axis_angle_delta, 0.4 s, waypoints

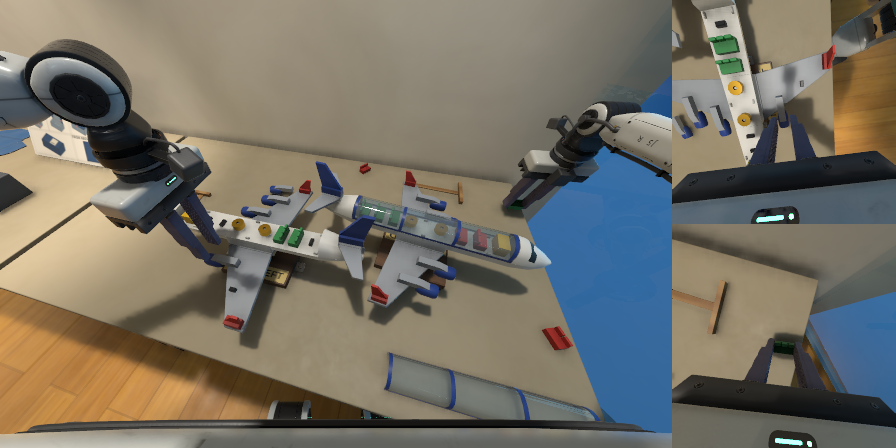R 616 -517 32, 17 -3 -98, -16 -99 0, 35. L 386 234 143, 0 0 -100, -97 26 0, 23. Base. Head 0 49. Camera 148 0 474, 66 0 -75, 0 -100 0

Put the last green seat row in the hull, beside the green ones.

right position: -0.1 0.0 7.7; rotation: 0.06 0.98 0.21 0.1; gripper: 2.9
base: 0.0 0.0 0.0
head: -0.1 -0.1
